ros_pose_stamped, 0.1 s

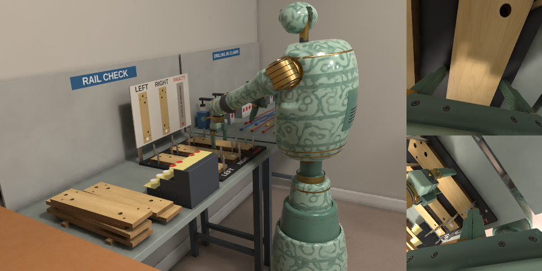R 370 -169 145, 20 38 -90, -41 -80 -43, 0. L 505 -45 25, 0 0 -100, 1 -100 0, 110. Base. Camera -439 1504 623, 54 -79 -29, -84 -54 -6
right_pose: {position: {x: 0.3699, y: -0.1695, z: 0.1448}, orientation: {x: -0.948, y: 0.228, z: -0.053, w: 0.216}}
right_gripper: {position: 0.0000}
left_pose: {position: {x: 0.5050, y: -0.0454, z: 0.0249}, orientation: {x: -1.000, y: -0.003, z: -0.002, w: 0.002}}
left_gripper: {position: 0.1097}
base: {forward: 0.0000, left: 0.0000, turn_left: 0.000}

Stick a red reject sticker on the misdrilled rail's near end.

right_pose: {position: {x: 0.3687, y: -0.1631, z: 0.1443}, orientation: {x: -0.948, y: 0.227, z: -0.053, w: 0.216}}
right_gripper: {position: 0.0003}
left_pose: {position: {x: 0.5054, y: -0.0446, z: 0.0316}, orientation: {x: -1.000, y: -0.002, z: -0.003, w: 0.002}}
left_gripper: {position: 0.1100}
base: {forward: 0.0000, left: -0.0002, turn_left: 0.000}
